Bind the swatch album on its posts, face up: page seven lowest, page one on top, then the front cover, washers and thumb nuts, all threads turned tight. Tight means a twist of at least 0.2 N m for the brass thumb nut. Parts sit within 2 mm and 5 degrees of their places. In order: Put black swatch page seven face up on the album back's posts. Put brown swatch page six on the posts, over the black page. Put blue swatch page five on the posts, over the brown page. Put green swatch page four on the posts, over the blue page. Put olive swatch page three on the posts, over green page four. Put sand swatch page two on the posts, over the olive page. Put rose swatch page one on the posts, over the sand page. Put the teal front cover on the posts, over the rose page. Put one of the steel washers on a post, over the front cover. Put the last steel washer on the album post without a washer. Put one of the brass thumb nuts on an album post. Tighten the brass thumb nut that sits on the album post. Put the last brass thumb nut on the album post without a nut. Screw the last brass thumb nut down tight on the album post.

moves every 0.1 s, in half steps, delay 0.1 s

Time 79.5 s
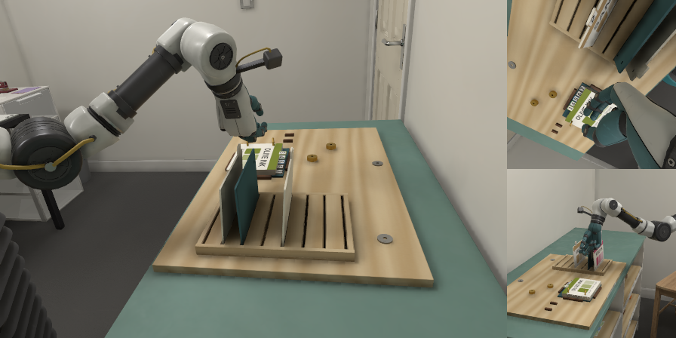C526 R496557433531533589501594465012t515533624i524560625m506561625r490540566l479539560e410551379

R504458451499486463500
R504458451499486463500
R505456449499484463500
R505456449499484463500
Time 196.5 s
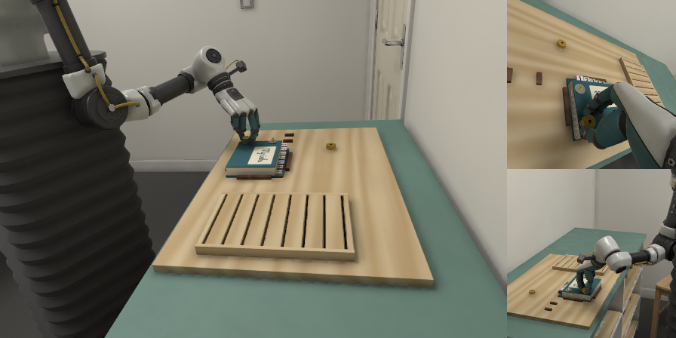C526 R486586480501600501571500430017t515529625i524560626m506562625r490542556l478542551e406549445

hold
hold
Rt502510498i499495498m500495498r500501500
R496496501500494500500t500502500i500499500m500499500r500501500
R497496500500474500500t500498500i500501500m500501500r500499500
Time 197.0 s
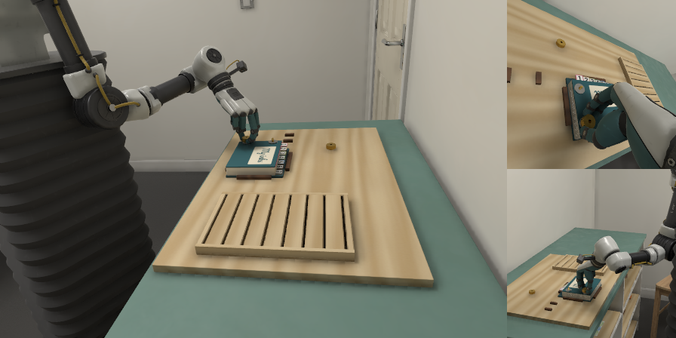C526 R486586480501600500571500429017t516529625i524560626m506562625r490542556l478542551e407549446

R497496500500450500500t500496500i500503500m500503500r500499500
R499498501500420500500t500494499i500508499m500506499r500499501l500500501
R499498501499398499500t499494500i500510499m500507500r500499504l500499503
R499498501499384499500t499499500i499507500l501497504
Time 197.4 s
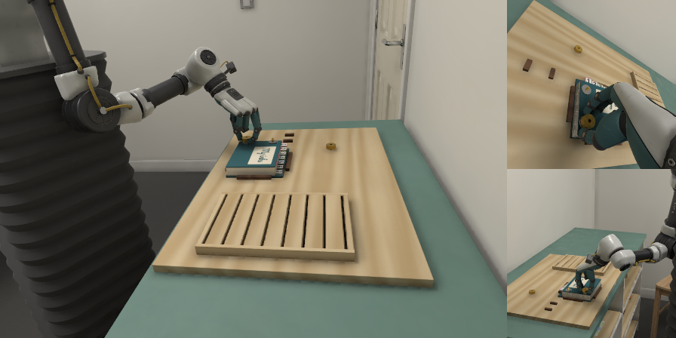C526 R486586481500600500590500457026t516524625i524565626m506565625r490541556l478542551e404549437

R499496501500382500500i499502500r500499506l501498505
R500496503500382500500i500499500
R498496504500384500500m501500500r500500504l500500503
R498496504501394501500r500500502
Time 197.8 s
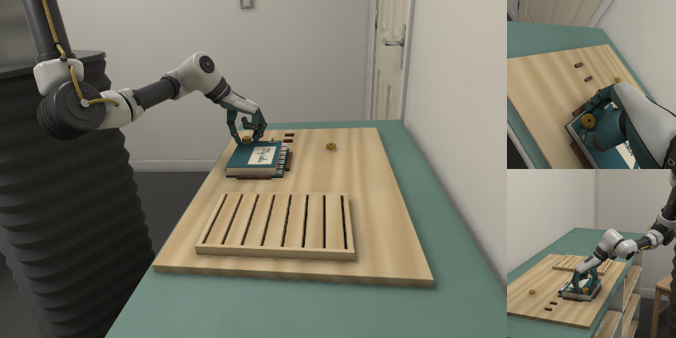C526 R485586480501600499588500547032t515523625i524571626m506570626r490540563l479539557e414535405

R498496504501404501500r500500502l500500502
R500498503501414501500
R500498503500418500500
R501498501500424500500
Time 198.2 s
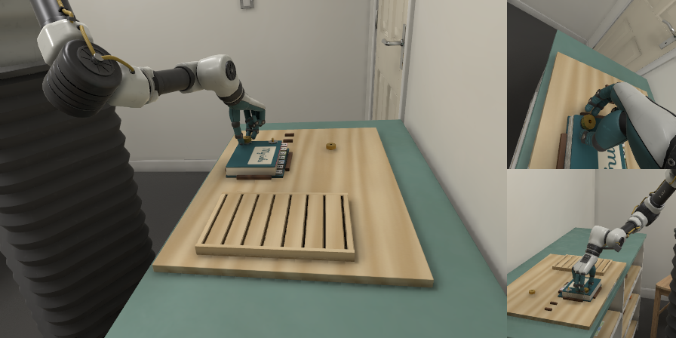C526 R485586481501600500546500589032t515523625i524570626m507570626r490540566l478539559e428523396

R501496501499424501500
R501496501499422501500
R500496503501420501500
R500496503501416501500t500506500i500494500m500494500
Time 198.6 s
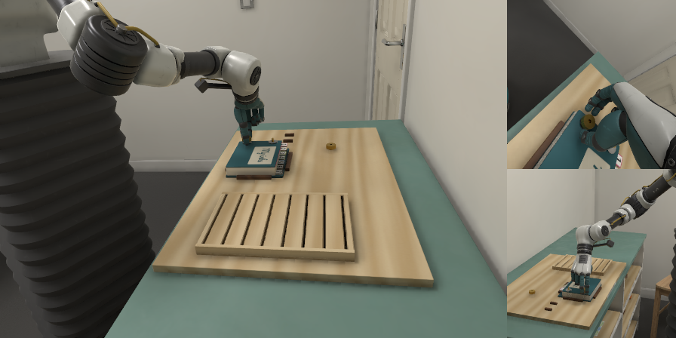C526 R485587481501600499485501599032t515523625i524570626m507570626r490540566l478539559e441517401

R497496503499406501500
R497496503499402501500t500506500i500494500m500494500
R497496503499414501500t500501500i500494500m500494500
R497496503499436501500i500494500m500494500
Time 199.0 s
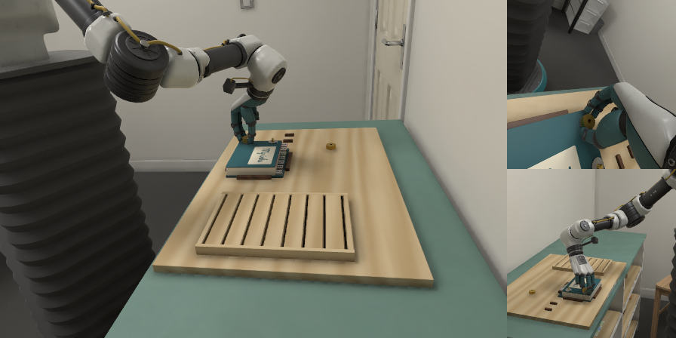C526 R485586481501600501428500569021t516527625i524564626m507563626r490540566l478539559e444527419

R499496501499464501500i500494499m500494499
R500496500497492500500t499507498i499498499m500498499
R500498500499524499500t499514497i499497499m499497498r500501498l501500499
R500498500499552499500t500519495i498495498m499494497r500500497l501500497
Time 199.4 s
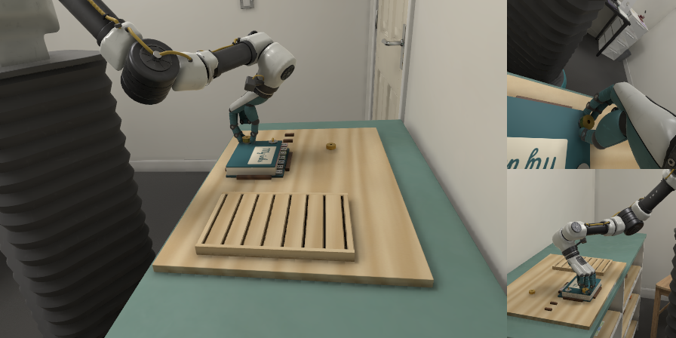C526 R485586481500600500415500552019t517526625i524560626m507560626r490540566l478539559e445529425

R500496500500580500500i499493497m499493496r500500497
R499496501500596500500t501516495m500492496r500500497l501500497
R499496501501596499500r500500497
R499496501501588499500r500500497l501501498
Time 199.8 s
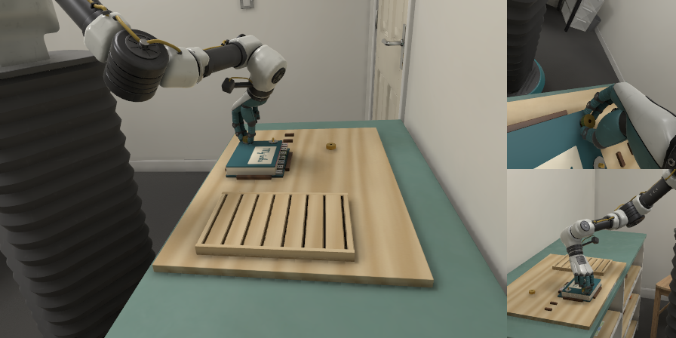C526 R485586481500600499459501591017t515529625i524560625m506562626r490540562l479539556e442519404

R499496501501582499500t502515496m499491496r500500497l500500498
R499496501501578499500
R499496501501576499500r500501497l500501498
R499496501501576499500
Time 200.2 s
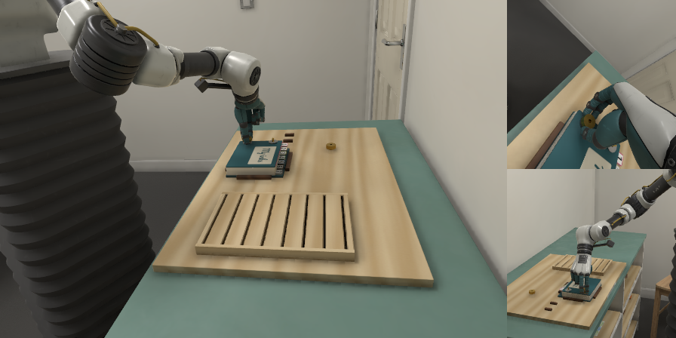C526 R486586481500600500516500599017t515529624i524560625m506562625r490540559l479539553e435518396

R499496501500580500500
R499496501499584499500t503515495r499501499l500501499
R499496501499592499500
R499496501499602499500
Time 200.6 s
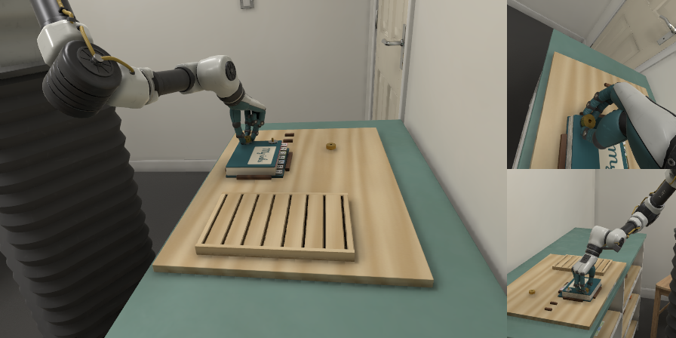C526 R485586481500600500567500574017t515529624i524560625m506562625r490541557l479541551e419531400

R500496500499614499500t503515496i498493498r500502499
R500496500499620499500
R499496501499620499500
R499496501497618500500
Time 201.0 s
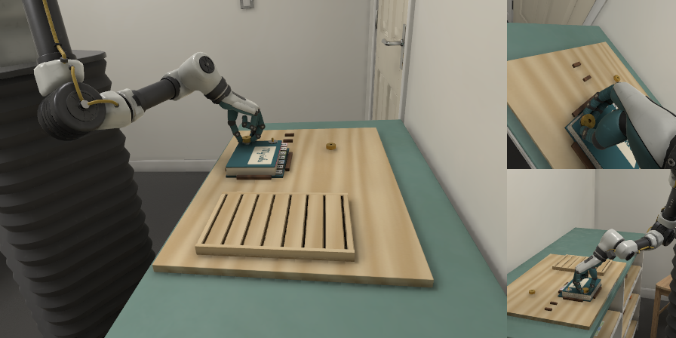C526 R486586480500600501599500513017t516529624i524561625m506562625r490543556l478541551e406544418

R497496500499612501500
R497496500497592500500
R497494500497566500500
R496494501499534501500
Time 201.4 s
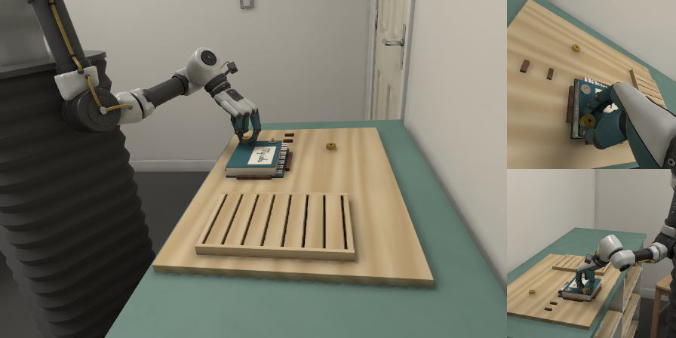C526 R486587480501600501577500436017t516529624i524561625m506561625r490543556l478541551e406549444

hold
hold
R499496501t501514496m500492497
R499496501500494500500t500506499i499497499m500496499
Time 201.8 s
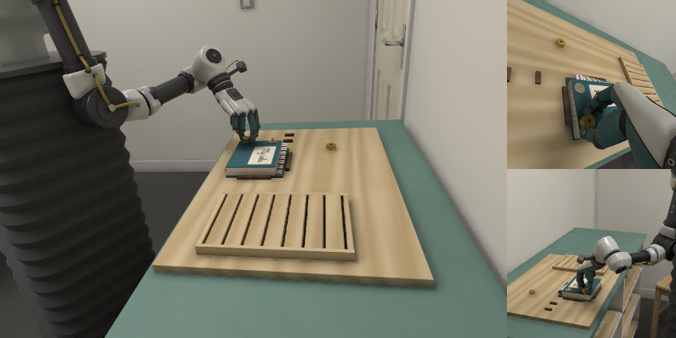C526 R485586480500600500571500429017t517529624i524561625m506561625r490543556l478541551e406549446

R499496501499474499500t500499500i500501500m500501500
R499496501499450499500t500498500i500503500m500503500
R499496501500420500500t500496500i500504500m500505500
R499496501499396501500t499494500i500508500m500507500r500499502l500499502
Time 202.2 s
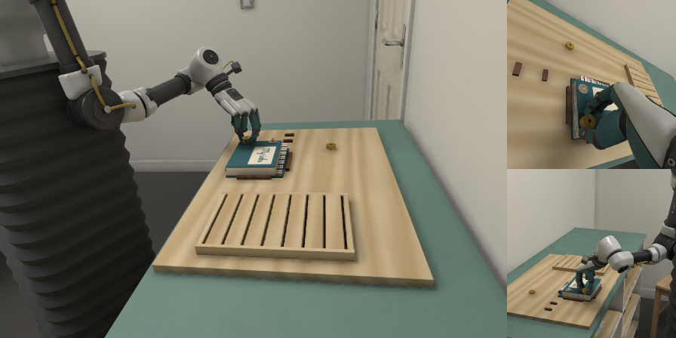C526 R486586480501600500582499443021t517527625i524563626m506563626r490543556l478541551e404549442

R499498501500386500500t499496500i500506500r500498506l500498505
R499498501500382500500t499500500r500499504l500499504
R499498501500380500500r500497504
R498496504500384500500t499501500r500498504l501500502
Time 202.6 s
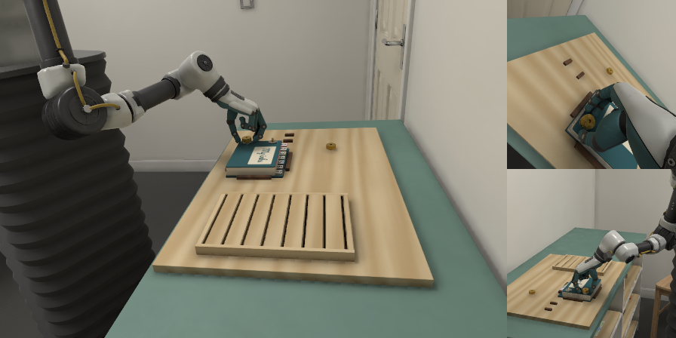C526 R486586480500600499598500518032t516522625i524570625m506570626r490541560l478540555e406543418

R497496506501394501500
R498498504501406501500l500500502
R499498501501414501500r500501502l500500502
R499498501501420501500
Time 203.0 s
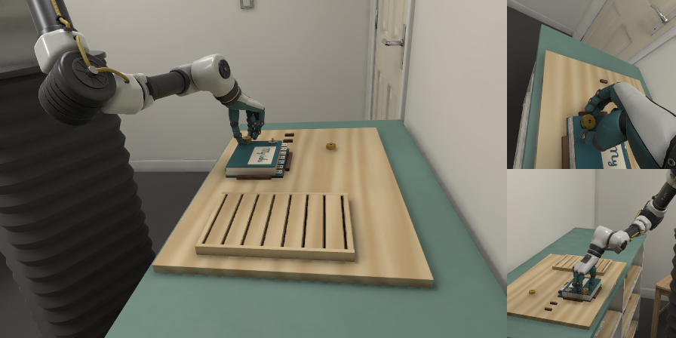C526 R485586481501600499559500581032t515523625i524570625m506570626r490539564l479540557e424527398

R499498501500422500500
R501498501499424501500l501500501
R500496503499422501500
R498494504500420503500
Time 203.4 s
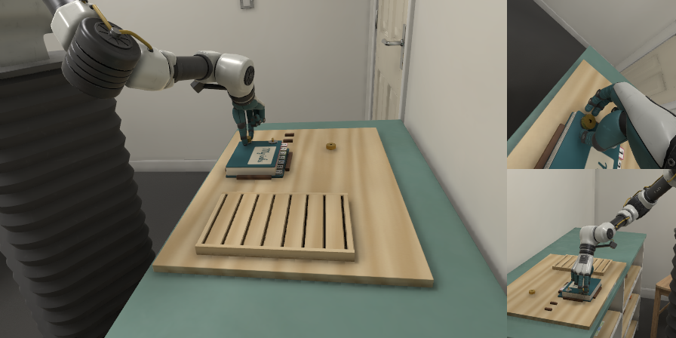C526 R485587481501600499506501600032t515523625i524570625m506570626r490540566l479540559e437517397

R500496503501414501500t500506500i500495500m500494500
R499496501500404500500
R497498503499402501500t500506500i500495500m500494500
R497496503499414501500t499500500i500495500m500494500
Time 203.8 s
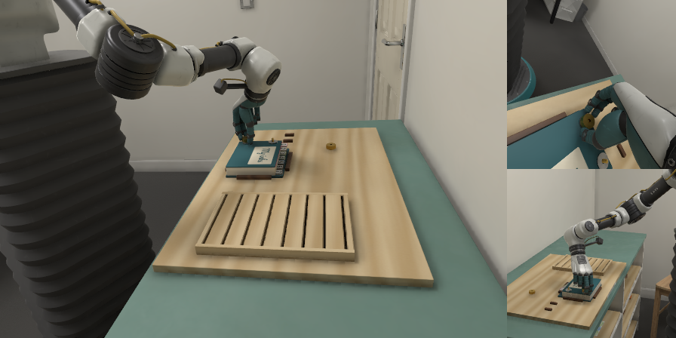C526 R485587481501600500447500585024t515527625i524566626m506566626r490540566l479540559e443522409

R497496503499436501500i500495500m500494500
R497496503499466501500t499501499i500494500m500494499
R499498501497492500500t499505499i500499500m500498499
R499498499499524499500t501512497i499498498m500498498r500500499l500500499
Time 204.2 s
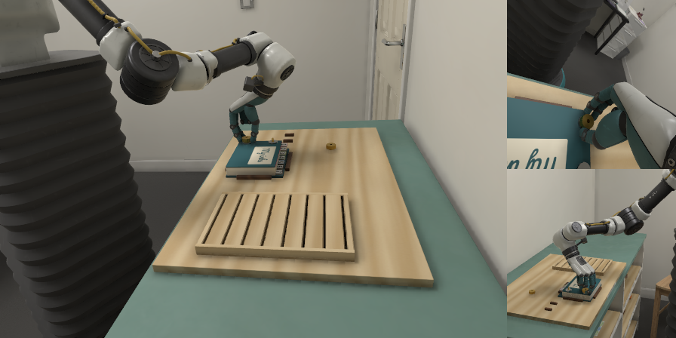C526 R485586481500600501415500552020t515525625i524561626m506560626r490540566l479540559e445529424

R499498499499552499500t501517496i499495498m500496498r500500497l500500497
R499498499500578500500t502513497i499495498m500496498
R497496500500596500500t503514496i499494498m500494497r500500497l501500498
R497496500501596501500t503515496i499493498m500493497r500500497l501500498
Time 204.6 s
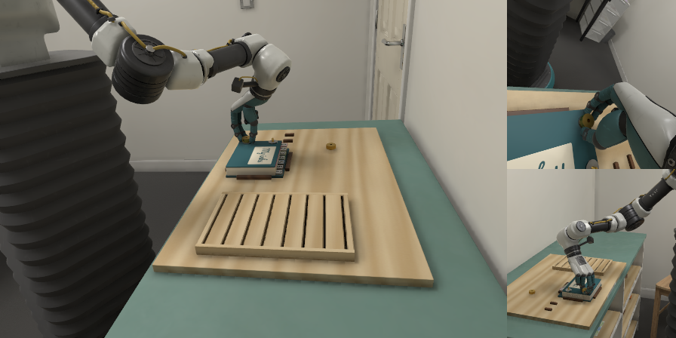C526 R486587481501600500436501577018t514528624i524562625m506560625r490540564l479540557e444525414

R497496500503590500500t503516496i498492498l500500498
R496498501501584499500r500500497l500500498
R494496503501580499500l500500498
R494496503501578499500t504515496m499493497r500501497l500501498
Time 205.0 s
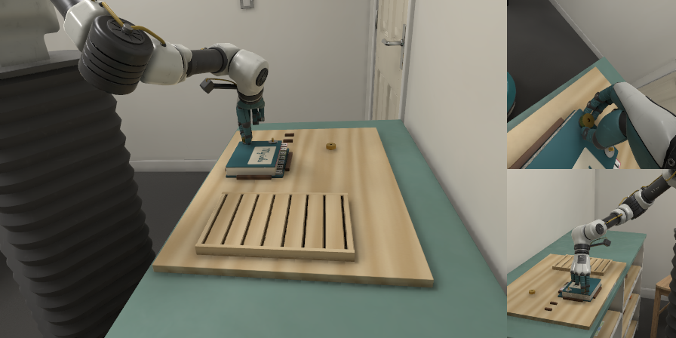C526 R486587481501600499495501600018t514529624i523562626m507560625r490540560l479540554e439516399

R494496503501578499500
R496496504500582500500
R497496503500586500500i499492497r500501498l500501498
R497496503501592499500
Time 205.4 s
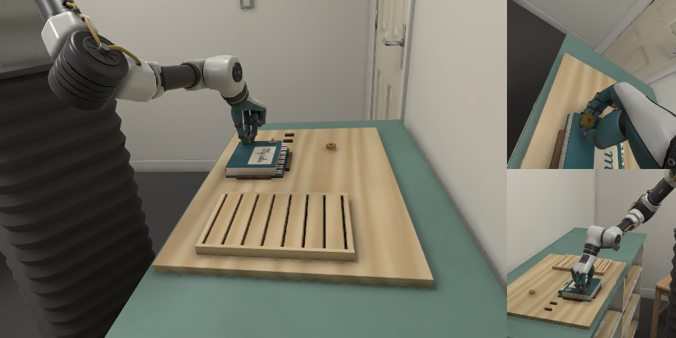C526 R486587480500600499555501583018t514528624i523562626m506560625r490541558l479541552e423527398

R497496503501604499500
R497496503501616499500t505515496r499502499
R497496503499618499500
R497496503499618499500
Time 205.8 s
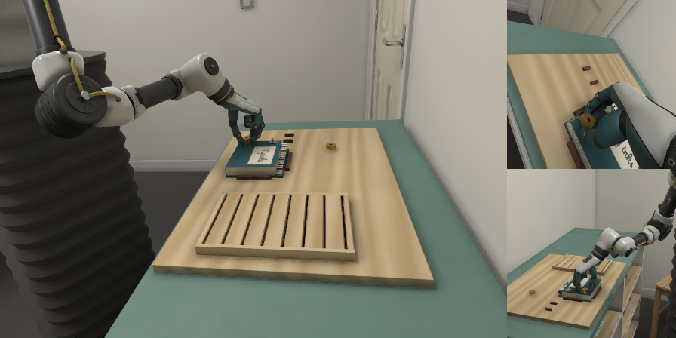C526 R486587480500600501594500533018t515529624i524562625m506560625r490542556l478542551e409540411

R498496504500622500500
R498496504500614500500
R498496504499592499500
R499496501497564500500
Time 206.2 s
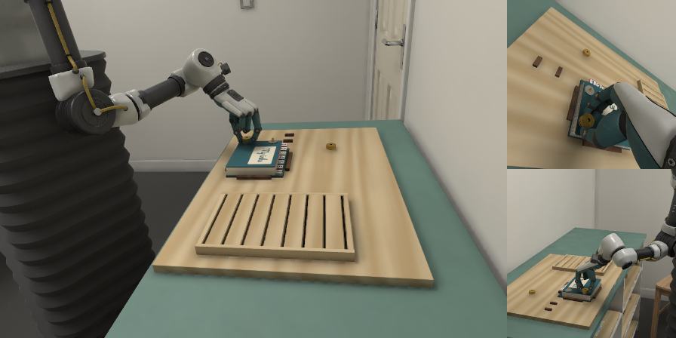C526 R485587480500600501584500446018t515529625i524562625m506560625r490543556l478542551e405549442

R499494501497534500500
R499494501499512499500
hold
R499496501500502500500
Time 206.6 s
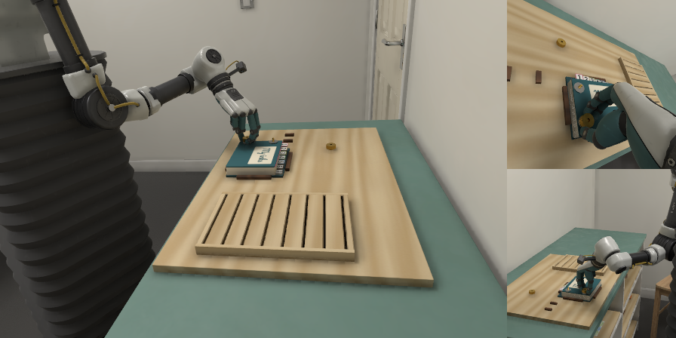C526 R485587480501600500571499430018t515529625i524562625m506560625r490543556l478542551e406549446

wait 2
Rt503510497i499494498m500496498
Rt501502500i500499500m500499500
Rt500499500i500502500m500501500
Rt500497500i500504500m500503500
Rt500494500i500507500m500509500r500499501l500500501
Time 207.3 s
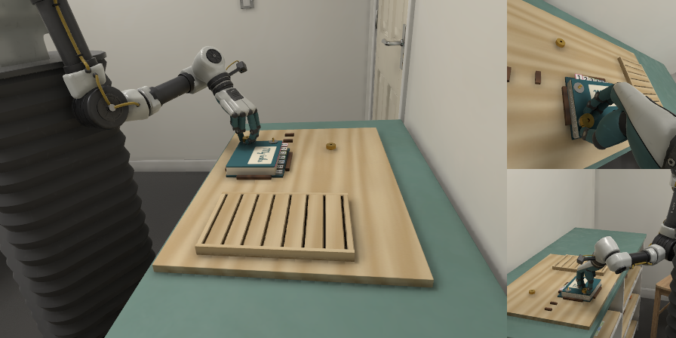C526 R485586480501600500571500429020t515527625i524563626m506561626r490543556l478542551e406549446

Rr500498504l500499504
Rt500499500m500505500l501497504
Rr500499506l500499504
Rl500500503
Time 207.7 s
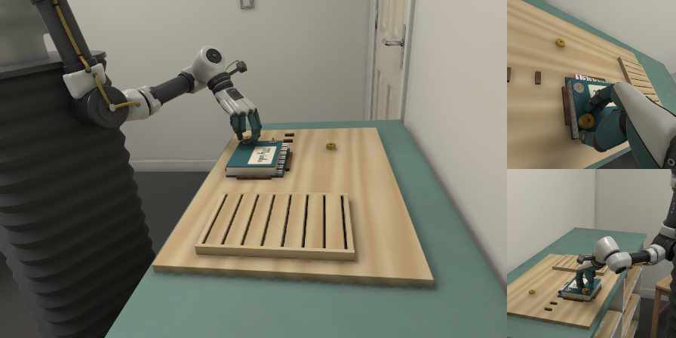C526 R485586480501600500571500429033t515522625i524570626m506570626r490541559l478540554e406549446

Rr500500504l500500503
hold
Rr500500502l501500502
hold
R499498501500492500500l501500501
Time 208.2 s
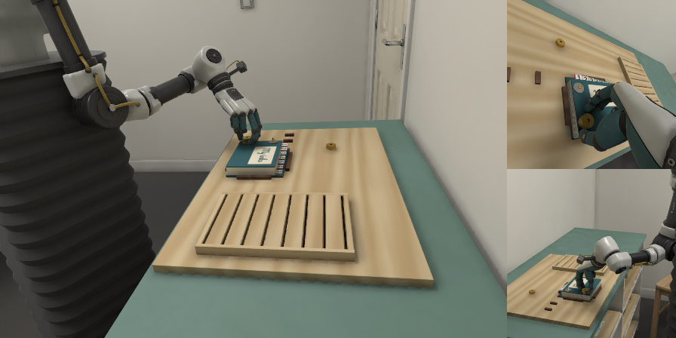C526 R485586480501600500571500429032t515523625i524570626m506570626r490541565l478540558e406549446

R500500503500470500500r500499501
R501502504500442500500
R501500501500412500500
R500498500500392500500
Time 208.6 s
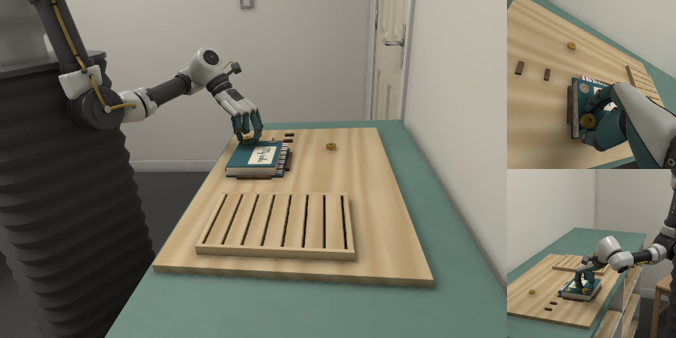C526 R486587481500600500584500446032t515523625i524570626m506570626r490540566l479539559e404549441

R499498501500380500500
R497498503500378500500
R497498503500380500500i499499500
R498498504500388500500
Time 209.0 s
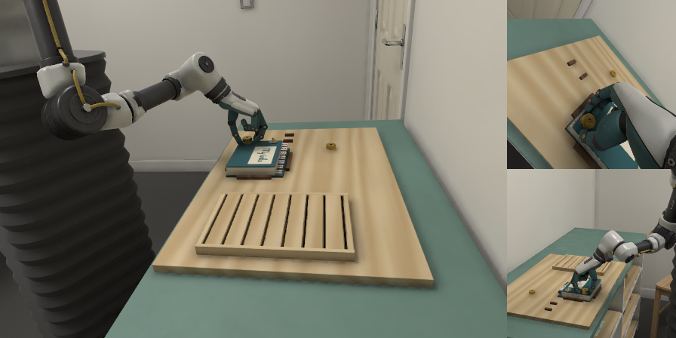C526 R486587481500600499597500524031t515524625i524570626m506570626r490540566l479539559e407543416

R498498504501408501500
R497496503503434500500t499506500i500494500m500495500
R499496501503466500500
R500496503500488500500t500506500i500494500m500494500
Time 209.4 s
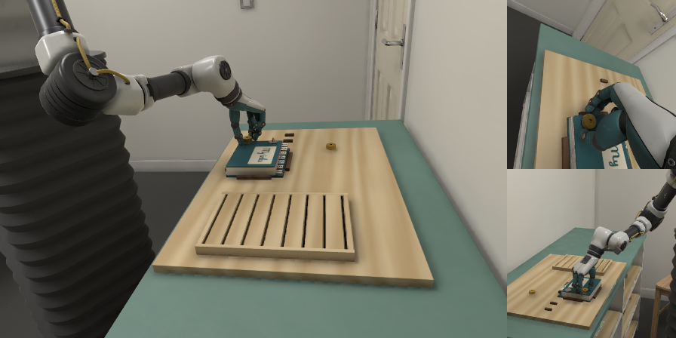C526 R486587481501600500559500581025t515527625i523566626m506567626r490540566l479539559e424526398

R500498503t500501500i500494500m500494500
Ri500494500m500494500
Rt500504499i500498499m500499499
Rt501517495i499494497m500495497r500500498l500500499
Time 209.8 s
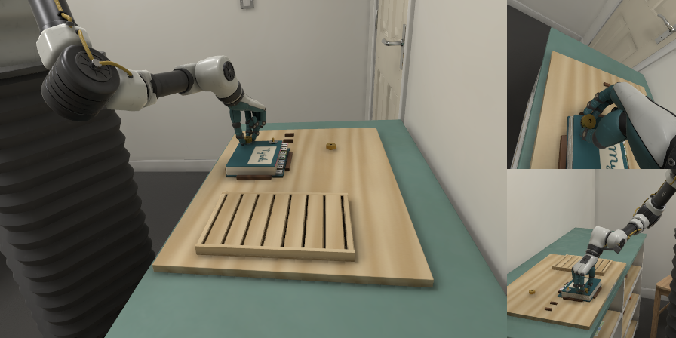C526 R486587481501600500557500582020t515527625i524562626m506562626r490540566l479539559e424526398

Rt503528490i498489495m500490494r500500497l500500497
R499498501500508500500t504534486i498484494m500486493r500500497
R500498503500542500500t504532487r500500497l501501498
R500498503500576500500i497484494r500500497l501501498
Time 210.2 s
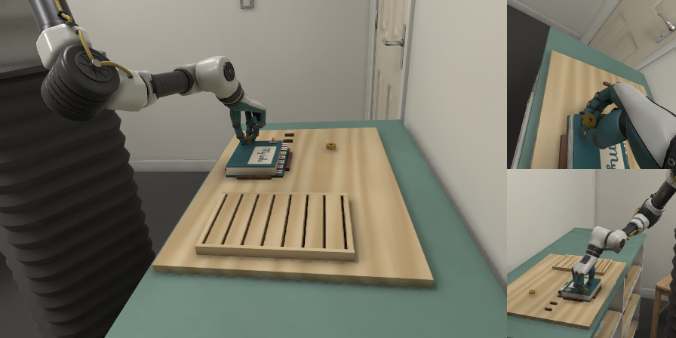C526 R486587481501600500561500579017t514530624i525561625m507562625r490540563l479540556e421529400

R500498503500600500500t505528489i496487495m498487494r500500497l501501498
R501498501500614500500t507531487i496486495m498484493r500500497l500500498
R501498499499622499500t508528490i497489496m498485494r500501497l500500498
R501498499499622499500t508530488i498487495m499484493l500500498
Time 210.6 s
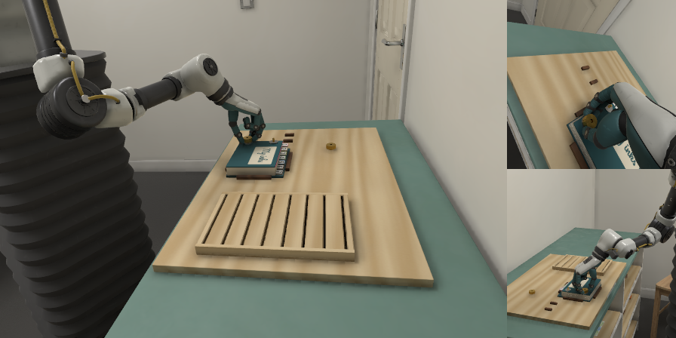C526 R486587481500600501598500518016t512531624i523559625m506563625r490540559l479541554e405545421

R500498497497622500500m499483492r500501498l500501498
R499498496499620501500t508530487r500501498
R497496497499590499500l500501499
R497496497499546499500t511531488i497490496r500501499
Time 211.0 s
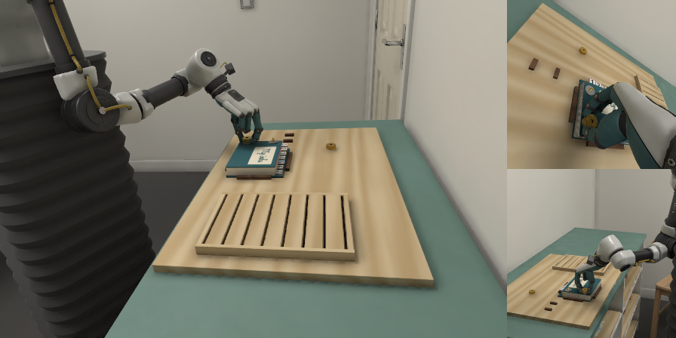C526 R486587481500600501578500438015t510531624i524557624m507564625r490541557l478541552e406549445

hold
Rt514531487m499481491r499502499
Rt514529489m499482492
Rt507515496i499496498m499491497r500501500
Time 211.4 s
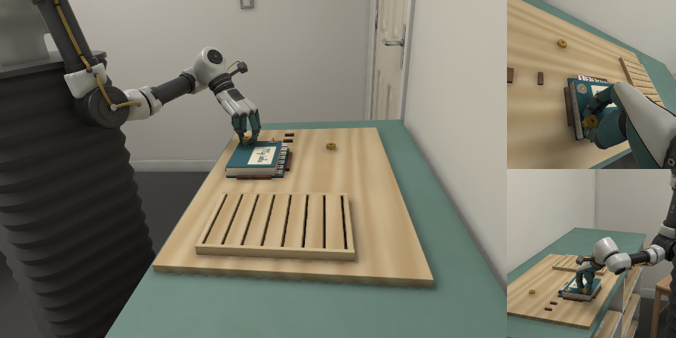C526 R486587481501600500571500429015t509531624i524557624m506564625r490543556l478542551e407549447

Rt500499500i500501500m499500500r501499500
Rt499498500i500502500m500502500
Rt500496500i500504500m501504500r500499500
Rt502493500i500509500m501508500r500498502l500499502
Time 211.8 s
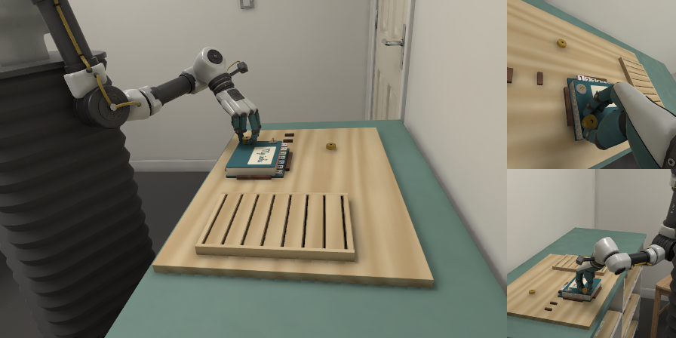C526 R486587481501600500570499429019t509529624i524559625m506566626r491542556l478542551e407549447

Rt505494500i500510500m500505499r500499504
Rt505497500m500501499r500499507l501498505
Rt503500500i500503501m500498500l500499504
Rt502501500r499500504l500500503
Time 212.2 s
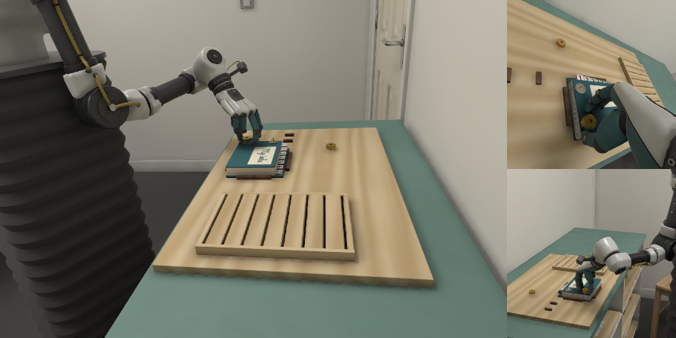C526 R486587481501600500571500429033t513522624i524570625m506571625r491540560l478540554e407549447

Rl500500502
Rr500500502
Rr500500502l500500501
Rl500500501
R497498500500484500500
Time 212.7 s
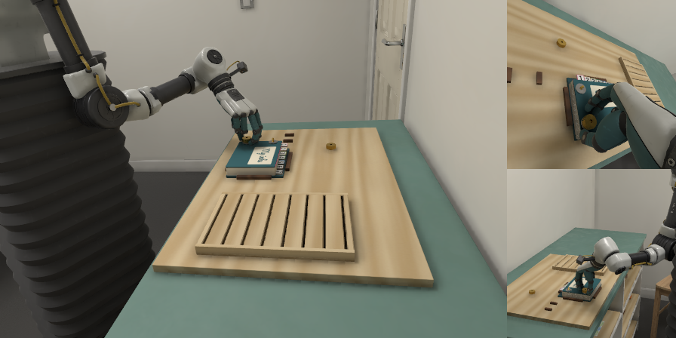C526 R486587481501600500571500429032t515523624i524570626m506570625r490540566l478540558e407549446

R496498498499460501500
R496498498499430501500
R497496500500402500500l501499501
R499496501501402499500
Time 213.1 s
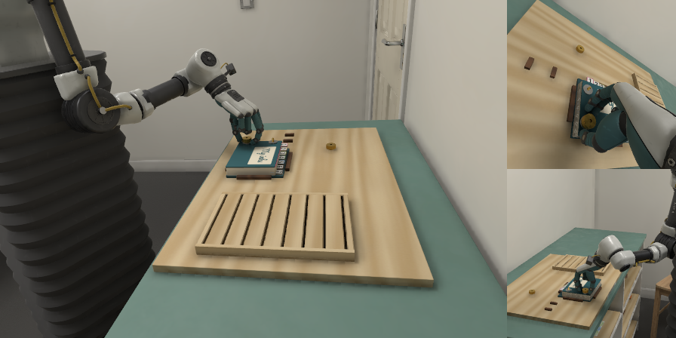C526 R486587480500600500591500459032t515523624i524570626m506570625r490540566l478540559e404549439

R499496501501420499500i500498500m500499500
R498498504500448500500t500504501i500494500m500495500
R498498504500476500500m500495500
Rt500505500i500494500m500495500
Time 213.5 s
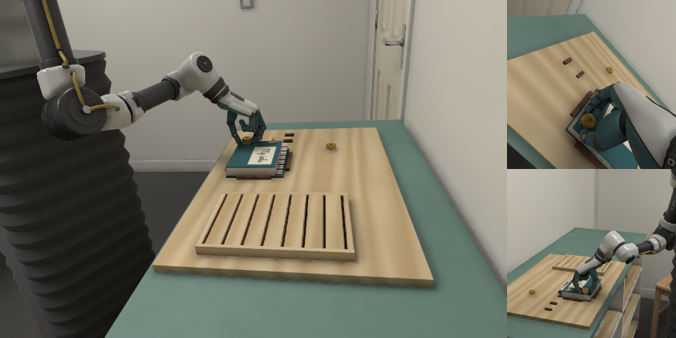C526 R485587480500600500600500508027t515525625i524566626m506567626r490540566l479539559e404545421

Rt500506500i500494500m500495500
Rt500506500i500494500m500495500
Rt500502499i499498499m500498499
R499498501t502514495i498493497m500493496r500500498l500500499
Rt503526490i497487495m499488494r500500497l500500497
